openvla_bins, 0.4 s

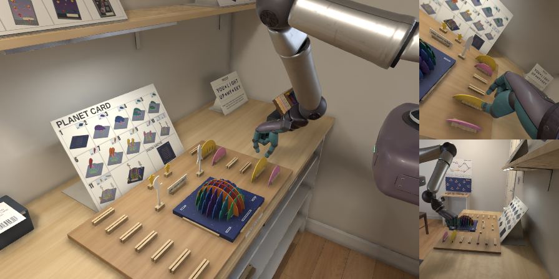R 180 41 1031, -10 85 52, -78 -39 49, 10, tips 15 29 125, 15 65 125, 6 43 74, -10 40 66, -21 39 60. Base. Camera 632, 1 -88 -48

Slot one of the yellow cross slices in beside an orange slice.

128 132 130 127 129 129 27 128 128 128 128 128 128 128 128 128 128 128 128 128 128 128 128 128 128
